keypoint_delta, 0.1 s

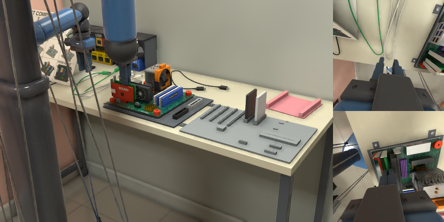R -168 568 1525, -1 100 1, 58 0 82, 5. L -340 554 1643, 0 100 0, 82 0 -58, 26. Base. Camera 1489, -1 42 91, 100 3 0

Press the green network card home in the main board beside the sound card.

R499501501493500486510501511 L500500500 B500500500
